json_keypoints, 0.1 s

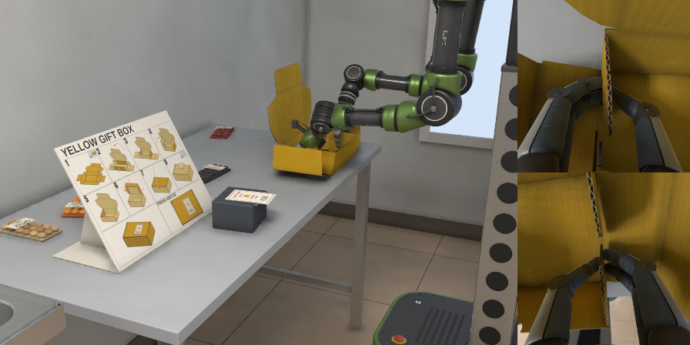R 472 -119 42, 11 0 -99, 3 -100 0, 0, tips 0 -9 144, 12 6 146, -12 5 146. L 539 128 26, 57 0 -82, 0 -100 0, 0, tips 0 7 144, 12 -8 145, -12 -6 147. Base. Camera -235 1911 632, 43 -85 -31, -89 -45 0
{"right": {"points": [458.0, -118.6, 161.2, 471.4, -108.5, 42.0, 471.9, -128.5, 42.0], "thumb": [0.0, -8.9, 144.4], "index": [11.5, 5.8, 146.4], "middle": [-11.5, 5.4, 146.0]}, "left": {"points": [470.4, 128.6, 124.3, 538.9, 118.5, 25.8, 538.9, 138.5, 25.8], "thumb": [0.0, 7.5, 143.8], "index": [11.5, -8.0, 145.0], "middle": [-11.5, -6.2, 146.5]}, "base": [0.0, 0.0, 0.000]}

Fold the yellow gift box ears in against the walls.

{"right": {"points": [473.9, -118.6, 151.5, 477.8, -108.6, 31.5, 478.3, -128.6, 31.5], "thumb": [0.0, 6.0, 136.5], "index": [11.5, -6.8, 140.3], "middle": [-11.5, -7.4, 140.6]}, "left": {"points": [462.2, 134.3, 111.2, 537.2, 118.6, 18.3, 537.5, 139.0, 17.3], "thumb": [0.0, -7.5, 136.3], "index": [11.5, 4.4, 140.6], "middle": [-11.5, 6.7, 140.7]}, "base": [0.1, 0.0, 0.000]}
